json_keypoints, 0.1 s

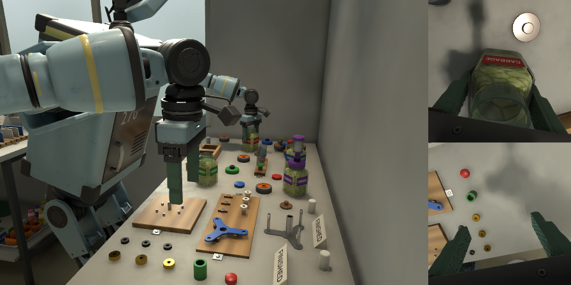R 388 -392 266, -1 1 -100, 0 -100 -1, 80. L 371 646 66, 1 0 -100, -56 -83 -1, 68. Base. Camera 559 -873 494, -23 93 -28, 97 24 0
{"right": {"points": [388.7, -392.9, 385.8, 388.0, -341.8, 266.3, 387.9, -441.8, 265.4]}, "left": {"points": [369.9, 645.5, 186.0, 346.3, 609.0, 65.8, 395.5, 682.3, 66.3]}, "base": [0.0, 0.0, 0.000]}

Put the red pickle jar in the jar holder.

{"left": {"points": [367.6, 644.9, 217.0, 346.7, 612.3, 96.8, 390.7, 677.9, 97.3]}, "base": [0.1, -0.1, 0.000]}
